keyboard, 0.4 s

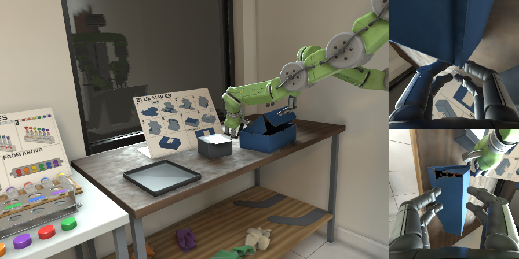R 338 233 1234, -40 83 39, -59 -56 58, 49, tips 18 -32 146, 18 33 147, -18 32 147, -18 -33 147. L 170 366 1355, 8 78 62, -62 53 -58, 1, tips 18 13 145, 18 -4 145, -18 -9 144, -18 8 144. Base. Camera 426, -2 24 97, 100 7 0

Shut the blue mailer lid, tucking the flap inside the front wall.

R> d1 w1 L> d1 r1 w1 x1 thumb 0 -9 -4 index 0 12 -6 middle 0 13 -6 ring 0 -13 -6
